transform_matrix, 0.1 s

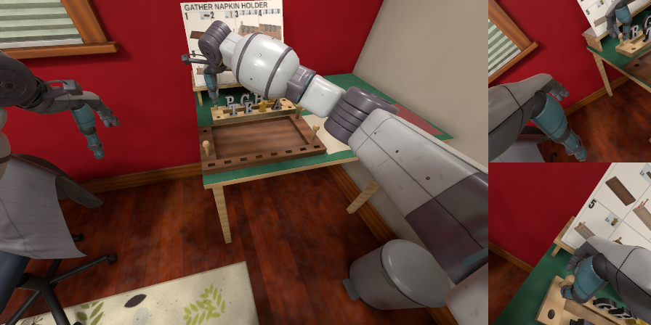R 982 -55 85, -1 0 -100, 100 1 -1, 36, tips 21 29 153, 30 86 155, 6 86 155. L 730 279 135, 0 0 -100, -100 0 0, 119, tips 22 14 152, 30 -130 154, 6 -130 154. Base. Camera 256 -18 460, 65 -15 -75, -23 -97 0
right matrix: -0.010 1.000 -0.011 0.982 1.000 0.010 0.002 -0.055 0.002 -0.011 -1.000 0.085; gripper: 0.036; thumb: 0.021 0.029 0.153; index: 0.030 0.086 0.155; middle: 0.006 0.086 0.155
left matrix: 0.000 -1.000 0.000 0.730 -1.000 0.000 0.000 0.279 0.000 0.000 -1.000 0.135; gripper: 0.119; thumb: 0.022 0.014 0.152; index: 0.030 -0.130 0.154; middle: 0.006 -0.130 0.154
base: 0.000 0.000 0.000

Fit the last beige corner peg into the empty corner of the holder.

right matrix: -0.009 1.000 -0.009 0.982 1.000 0.009 0.002 -0.055 0.002 -0.009 -1.000 0.082; gripper: 0.037; thumb: 0.021 0.029 0.154; middle: 0.006 0.087 0.155
left matrix: 0.000 -1.000 0.000 0.730 -1.000 0.000 -0.001 0.279 0.001 0.000 -1.000 0.135
